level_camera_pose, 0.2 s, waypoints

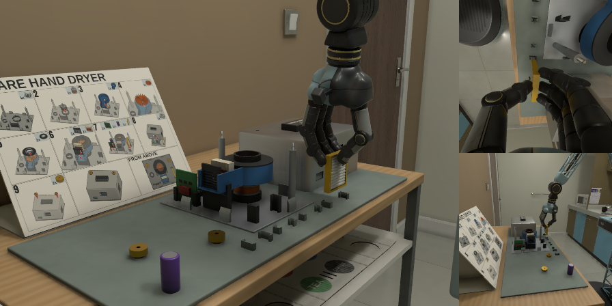R 208 223 923, 1 98 18, -76 -11 64, 5, tips 0 -16 175, 30 13 178, 0 13 177, -30 13 178. Camera 339, 0 24 97, 100 1 0
R552556481501598518424489564005t500500500i500500500m500500500r500500500

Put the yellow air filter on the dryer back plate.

R540540474501598518424489564000t500536478i500479490m500481491r500478490
